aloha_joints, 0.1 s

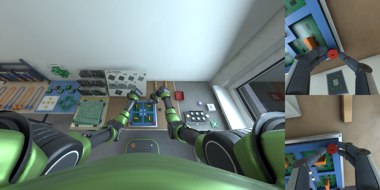R joints -5 13 69 40 -79 90, 539 -115 903, 0 -1 -100, -4 -100 1, 27, tips 0 -24 144, 12 20 146, -12 21 146. L joints -22 14 68 -40 -79 -90, 543 105 903, 0 -1 -100, 49 87 -1, 28, tips 0 24 145, 12 -21 147, -12 -21 146. Torso joints 827. Base. Head 0 60. Camera 101 -1 1815, 50 0 -87, 0 -100 0
[-0.389, 0.240, 1.190, -0.697, -1.378, -1.567, 0.22, 0.000, 0.024, 0.145, 0.012, -0.021, 0.147, -0.012, -0.021, 0.146, -0.084, 0.226, 1.209, 0.695, -1.383, 1.579, 0.21, 0.000, -0.024, 0.144, 0.012, 0.020, 0.146, -0.012, 0.021, 0.146, 0.827, 0.000, 0.000, 0.000, 0.000, 1.049]

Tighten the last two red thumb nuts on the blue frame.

[-0.373, 0.387, 0.979, -0.597, -1.730, -1.019, 0.24, 0.000, 0.024, 0.145, 0.012, -0.023, 0.147, -0.012, -0.023, 0.146, -0.100, 0.372, 1.001, 0.597, -1.734, 1.029, 0.23, 0.000, -0.024, 0.145, 0.012, 0.022, 0.147, -0.012, 0.023, 0.147, 0.827, 0.000, 0.000, 0.000, -0.001, 1.049]
